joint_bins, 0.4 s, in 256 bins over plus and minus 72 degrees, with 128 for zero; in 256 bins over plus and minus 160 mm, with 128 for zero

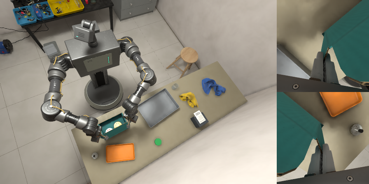R joints 106 21 -112 79 -70 11 -87, 640 -201 189, 15 3 -99, 82 -57 11, 2. L joints 106 4 -112 74 -70 13 -69, 626 67 189, 16 -2 -99, -76 -65 -11, 2. Torso joints 735. Base. Camera 741 -94 1367, -25 26 -93, 42 90 14

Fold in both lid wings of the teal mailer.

125 133 135 142 126 114 168 9 128 129 130 140 129 117 170 9 129 128 128 128
